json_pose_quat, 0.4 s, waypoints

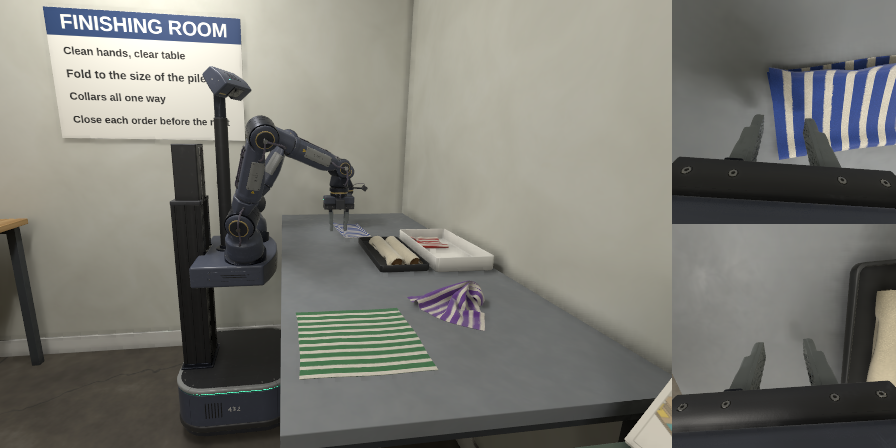R 413 -207 86, 0 0 -100, 100 0 0, 41. L 515 188 41, 0 -2 -100, -13 -99 2, 43. Base. Camera 206 -1507 401, 15 96 -22, 99 -15 1
{"right": {"position": [0.413, -0.207, 0.086], "rotation": [0.001, -0.707, -0.707, 0.000], "gripper": 0.041}, "left": {"position": [0.515, 0.188, 0.041], "rotation": [0.012, 0.998, -0.066, -0.001], "gripper": 0.043}, "base": [0.000, 0.000, 0.000]}

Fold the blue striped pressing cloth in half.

{"right": {"position": [0.408, -0.216, 0.087], "rotation": [0.001, -0.708, -0.707, 0.000]}, "left": {"position": [0.513, 0.188, 0.022], "rotation": [0.016, 1.000, 0.000, 0.002]}}
